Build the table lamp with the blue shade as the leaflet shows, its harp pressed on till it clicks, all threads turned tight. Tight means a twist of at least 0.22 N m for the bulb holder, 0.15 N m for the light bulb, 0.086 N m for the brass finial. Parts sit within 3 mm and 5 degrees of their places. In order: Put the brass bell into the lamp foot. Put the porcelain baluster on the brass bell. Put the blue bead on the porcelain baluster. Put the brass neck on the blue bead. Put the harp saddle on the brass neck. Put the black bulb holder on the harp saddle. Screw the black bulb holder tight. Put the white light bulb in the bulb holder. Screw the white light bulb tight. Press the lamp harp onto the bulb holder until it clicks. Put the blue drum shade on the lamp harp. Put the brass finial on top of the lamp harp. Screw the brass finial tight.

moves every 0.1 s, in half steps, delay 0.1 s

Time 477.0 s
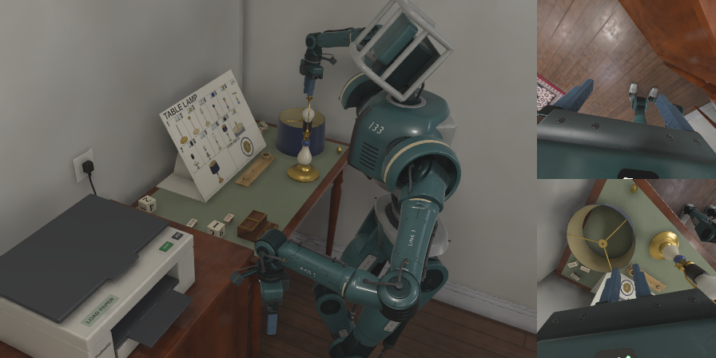C532 R546721767494600497534500406022e595644712 L506750496500600500487500599110e571696458

R508558544504578495500
R507558540501576494500
R507556532499574496500
R506550525500568497500
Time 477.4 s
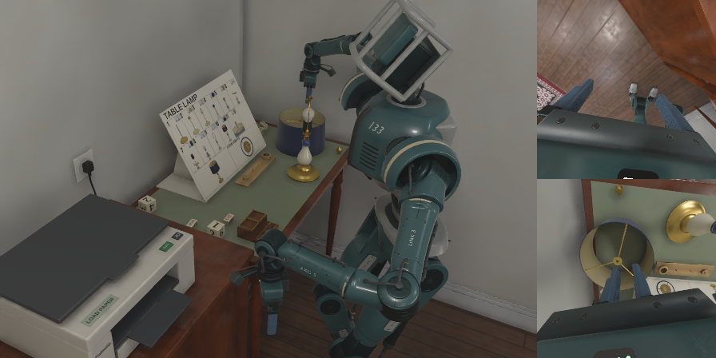C532 R548733776497600500479499402022e586651715 L506750496500600500487500599110e571696458

R505544516502558496500
R503534508500542497500
R501524504500528497500
R501516502500516500500
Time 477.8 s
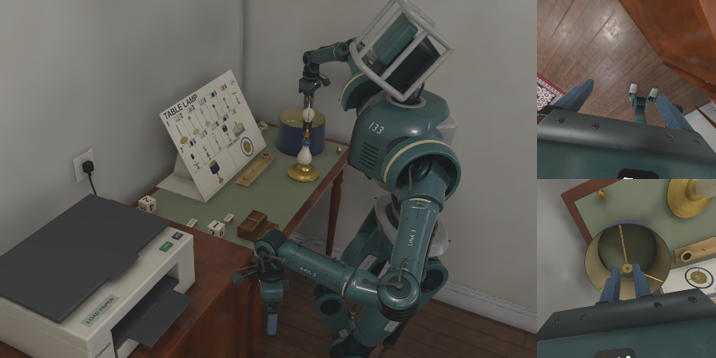C532 R548741779499600500444500417022e579657716 L506750496500600500487500599110e571696458

R500512500
R500506500500500500500
R500504500
hold
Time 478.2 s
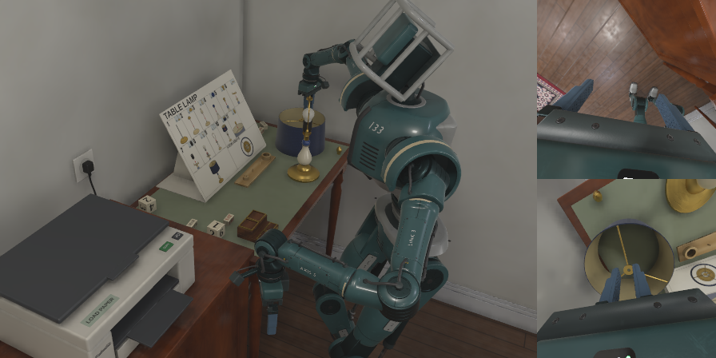C532 R548743779500600500440500420022e578659716 L506750496500600500487500599110e571696458

hold
hold
R500512500
R500528500
R500548500
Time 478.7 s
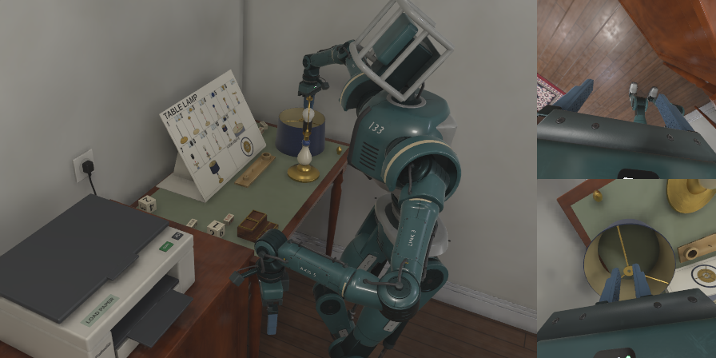C532 R549745779500600500440500420022e577659716 L506750496500600500487500599110e571696458

R500560500
R500554500
R500538500
R501518502
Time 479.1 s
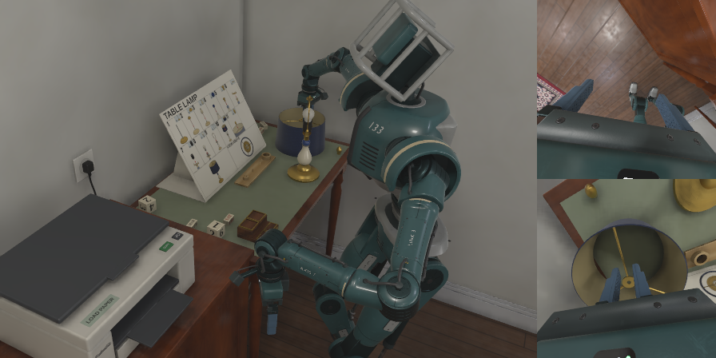C532 R548757779500600500440500420022e571667716 L506750496500600500487500599110e571696458

hold
hold
R500500500500500500478
hold
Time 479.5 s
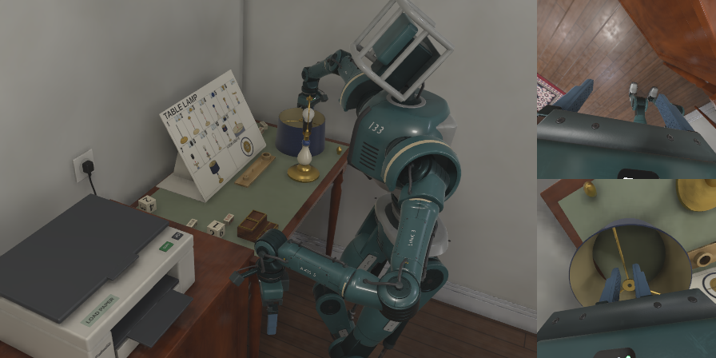C532 R548758779500600500440500420018e570668716 L506750496500600500487500599110e571696458

hold
hold
hold
hold
R500486500
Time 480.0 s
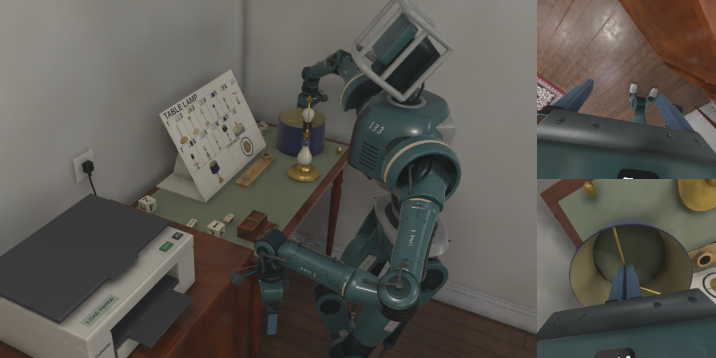C532 R549758779500600500440500420003e570668716 L506750496500600500487500599110e571696458

R499468498500498500500
R497440500500490500500
R492418499500478500500
R483396498500464500500
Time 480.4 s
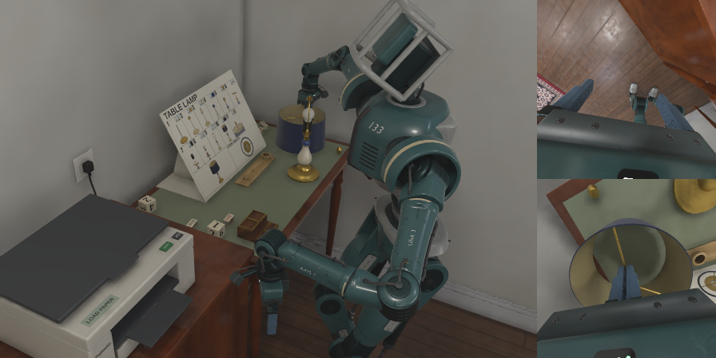C532 R548751779500600500443500418003e574663717 L506750496500600500487500599110e571696458

R474382495498450501500
R468374491498444501500
R465374486498442501500
R462374483500442500500
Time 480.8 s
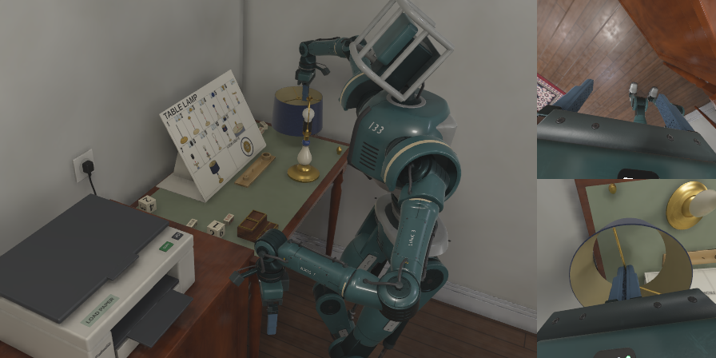C532 R543728778500600500473500404003e581654716 L506750496500600500487500599110e571696458

R461374481498442501500
R462376476498444501500
R463378470498442501500
R465378466498442501500e480464490
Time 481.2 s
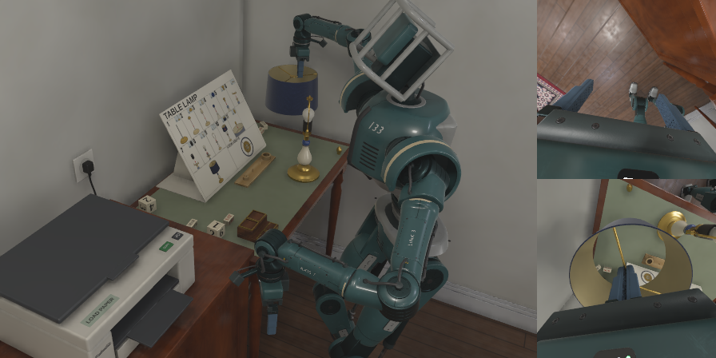C532 R535698773500600500520500402003e581646714 L506750496500600500487500599110e571696458

R467378462498442501500e476458488
R468378454498442501500e480450483
R472380446500442503500e486444481
R479386436500442503500e500436473
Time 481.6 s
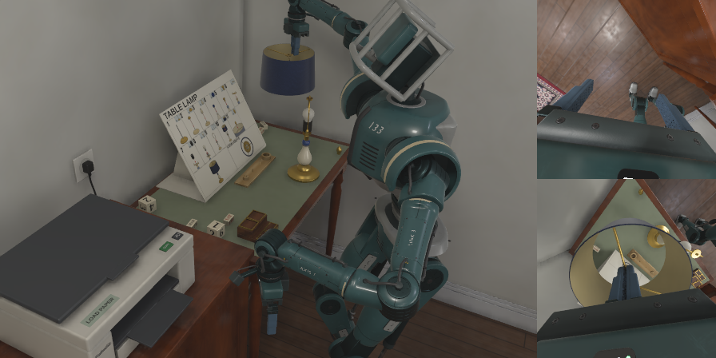C532 R529675766501600500555500416003e578639712 L506750496500600500487500599110e571696458

R493394423498442501500e517428465
R516416408500442500500e555426459
R540448400500442500500e591446462
R569498409498442501500e618474467
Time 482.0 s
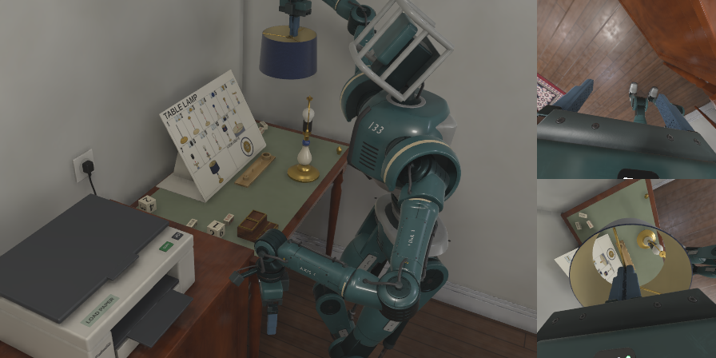C532 R528654750500600501585500447003e582625705 L506750496500600500487500599110e571696458

R582544429496444501500e623508478
R568588457496452501500e602540494
R542614479497462500500e573562511
R518628491499478498500e545564517
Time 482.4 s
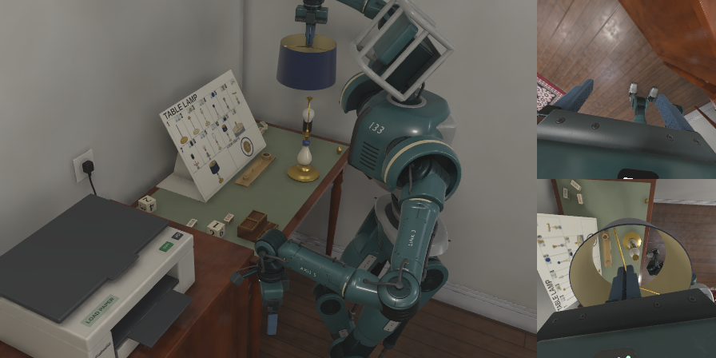C532 R542660735499600501599501484003e606625700 L506750496500600500487500599110e571696458

R505626496e525548514
R502610499
R500592500
R500566500
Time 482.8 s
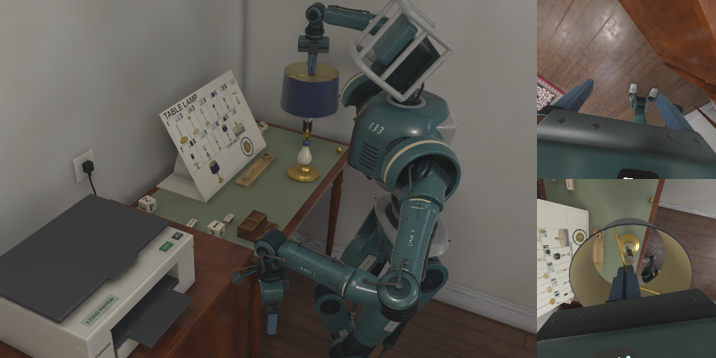C532 R544688734500600500600500494003e613636703 L506750496500600500487500599110e571696458

R500546497
R500526497
R500514500
R498506501
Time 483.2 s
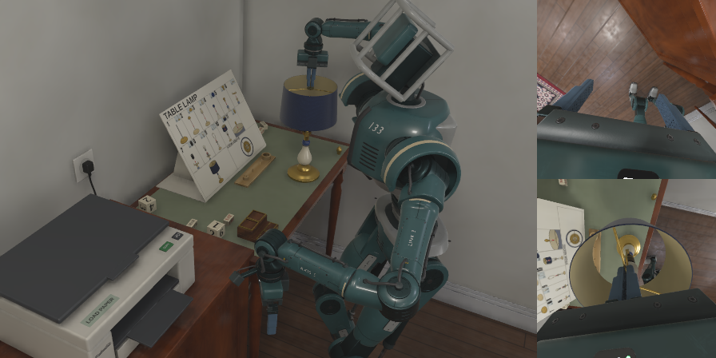C532 R544697734500600500600500494003e613638704 L506750496500600500487500599110e571696458

R500504500
hold
hold
hold
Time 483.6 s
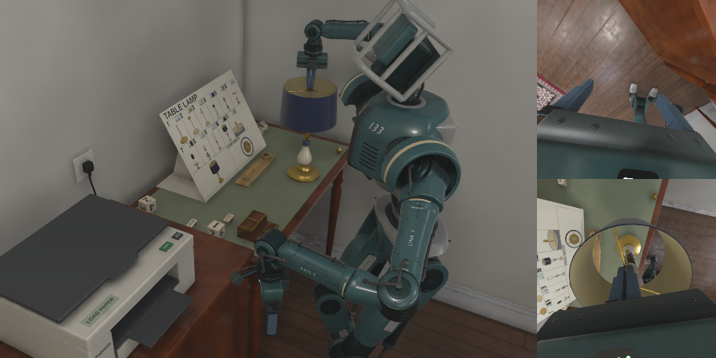C532 R544698734500600500600500494003e613638704 L506750496500600500487500599110e571696458

R500498493
R499500486498500501500
R498506477
R499514476
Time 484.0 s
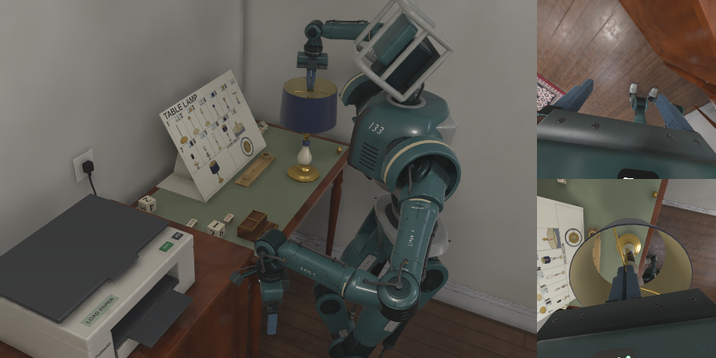C532 R544699731499600500600501494003e614638703 L506750496500600500487500599110e571696458

R500518483
R500520493
R500520497
R500516500
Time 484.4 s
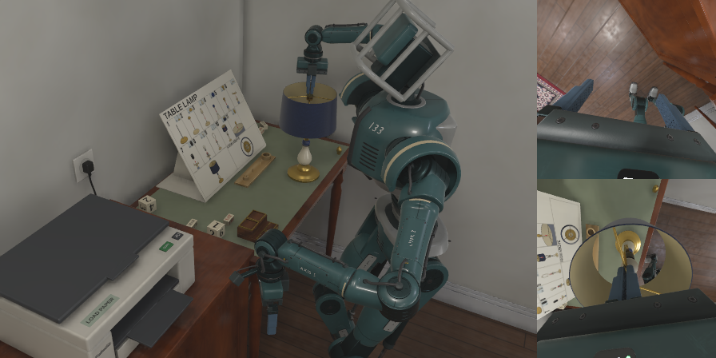C532 R544703729499600500600500494003e614638703 L506750496500600500487500599110e571696458

R500508500
hold
hold
R500502500500500500519
hold
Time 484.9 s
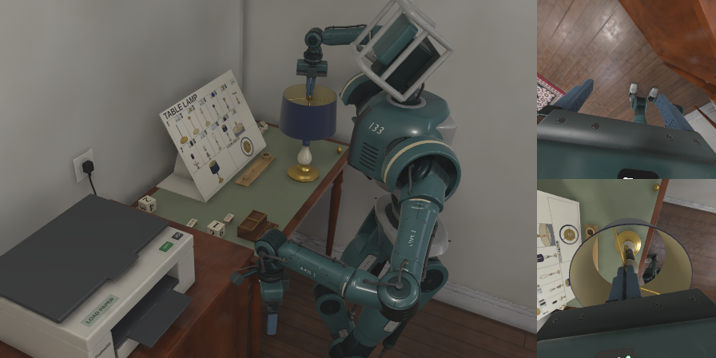C532 R544704729499600500600501494003e614638703 L506750496500600500487500599110e571696458

hold
hold
hold
hold
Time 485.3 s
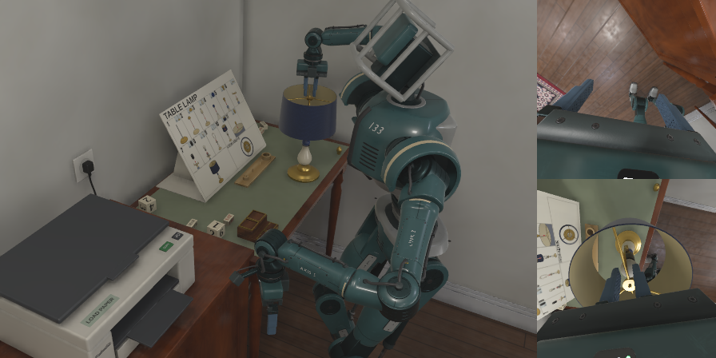C532 R544704729499600500600501494022e614639703 L506750496500600500487500599110e571696458

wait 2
R500484500
R500466500
R501440502500498500500
R505420504500496500515
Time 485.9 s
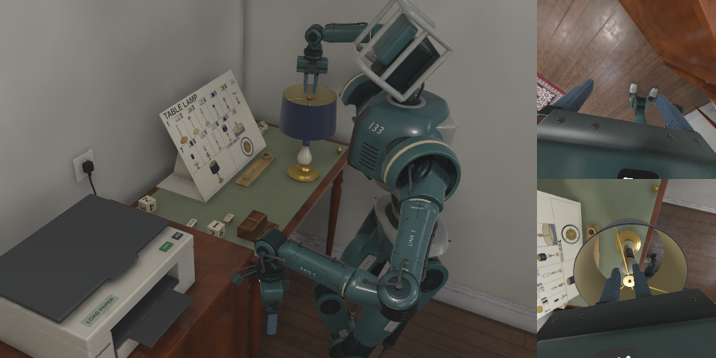C532 R544700729499600500600501494022e614638703 L506750496500600500487500599110e571696458

R519404518500494500500
R540406537500490500500
R565442561500488500500
R581492579500488500500
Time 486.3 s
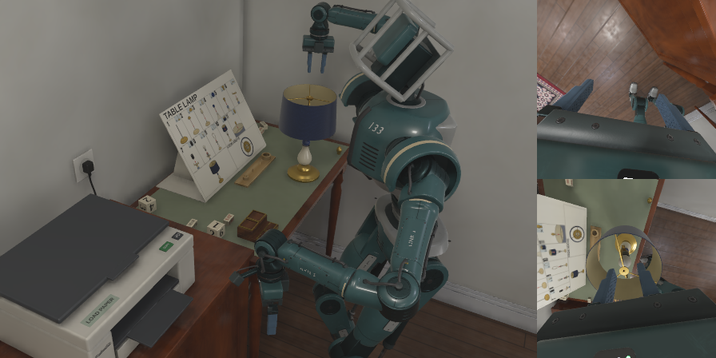C532 R550681734499600500600501500037e616634700 L506750496500600500487500599110e571696458

R585544581499490498500
R578576574500490497500
R567598563502488499500
R558610554502488499500
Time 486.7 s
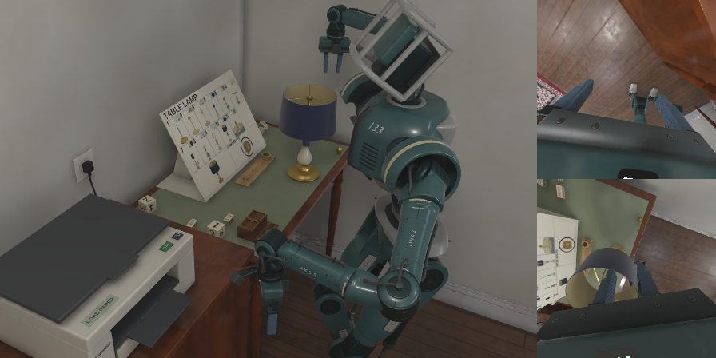C532 R567691750499600499600501507037e621639699 L506750496500600500487500599110e571696458

R549620546502488499500
R541622542502488499500
R535626534502488499500
R531626529502490499500
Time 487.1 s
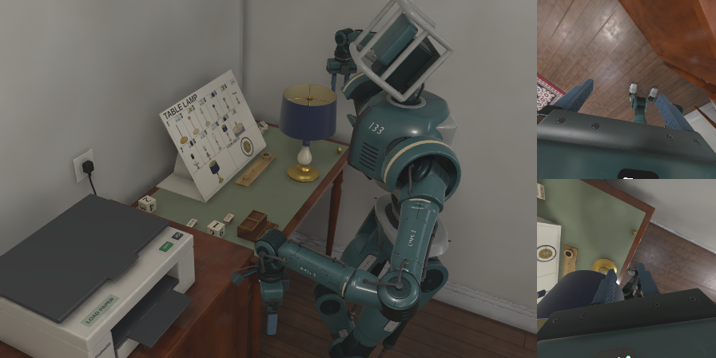C532 R577716759499600499599501516037e623649701 L506750496500600500487500599110e571696458

R526628525502490499500
R521630522502488499500
R518628517502488499500
R515622514502490499500e480568513 Le500498500
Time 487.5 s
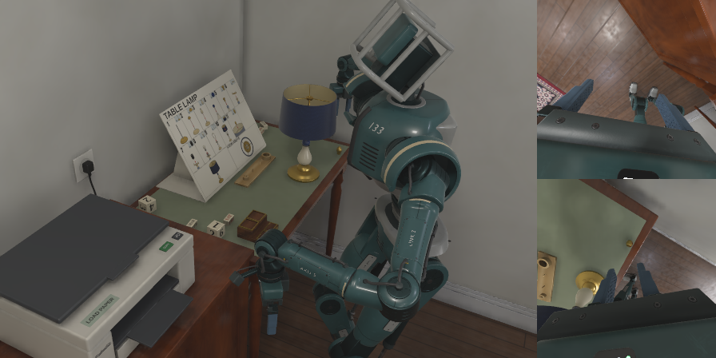C532 R582743764500600499597500524037e621661705 L506750496500600500487500599110e571696458

R512608509502490499500e480564507
R506592505500490500500e478554507
R504566505
R501546502501496502500
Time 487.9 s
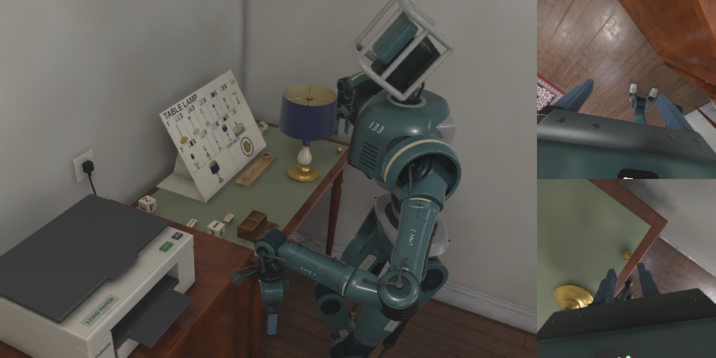C532 R584765766500600499595500531037e616674707 L506750496500600500487500599110e571696458

R500526500
R500516500
R498508501
R500504500
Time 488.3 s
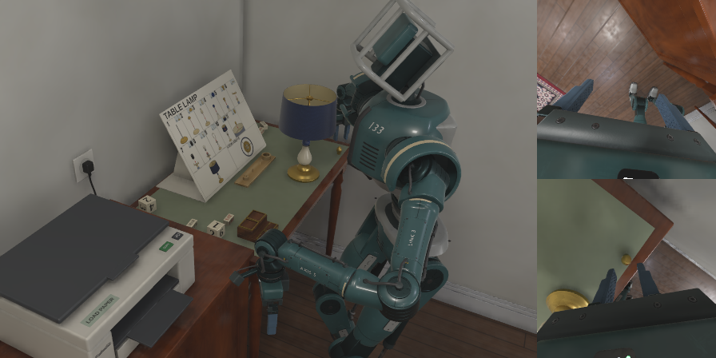C532 R584771766499600500595501532037e614679708 L506750496500600500487500599110e571696458

hold
hold
R500508500
R499518498
R499532498
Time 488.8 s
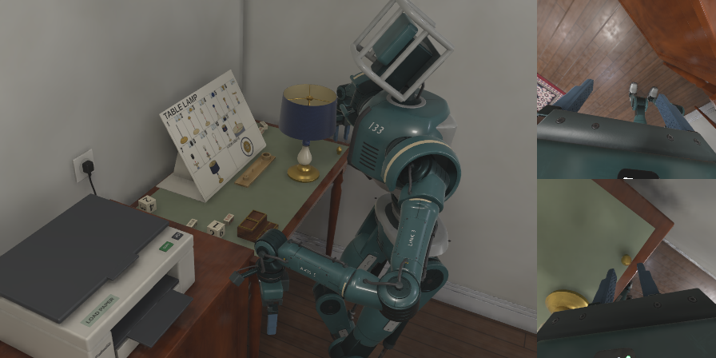C532 R584771766499600500595501532037e614679708 L506750496500600500487500599110e571696458

R500544500
R501550502e484550495
R501550502e484556489
R502540499e489546488
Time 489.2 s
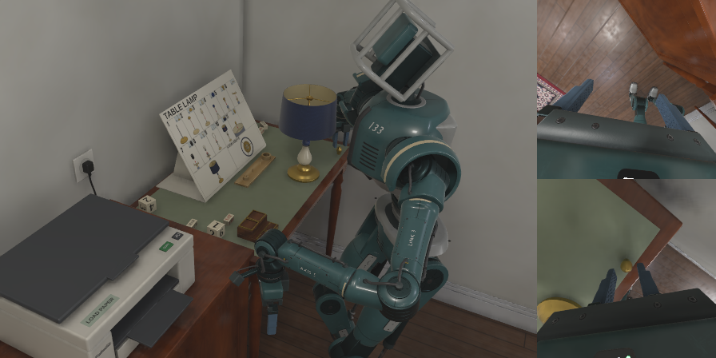C532 R583781766499600500595501532037e610689707 L506750496500600500487500599110e571696458

R500526500502500499500e492530493
R502512499
hold
hold
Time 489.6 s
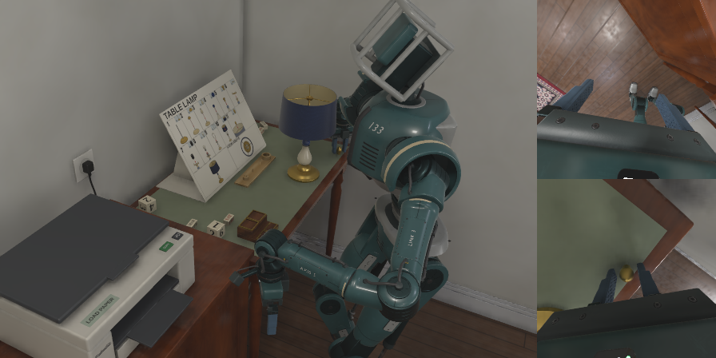C532 R584786765500600500595500532037e609693706 L506750496500600500487500599110e571696458

R500500500500500500481
hold
hold
hold
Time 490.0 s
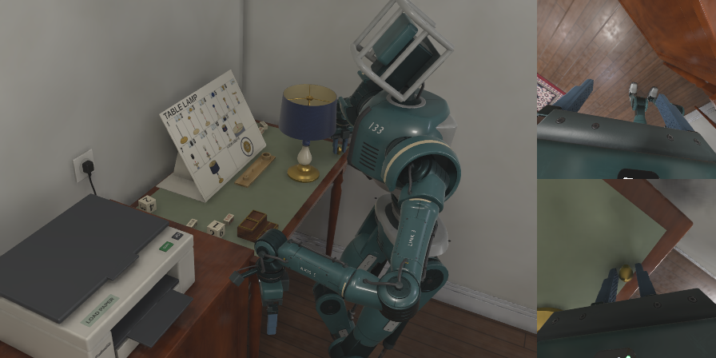C532 R584786765500600500595500532023e609693706 L506750496500600500487500599110e571696458

hold
hold
R498500501500500500495
hold
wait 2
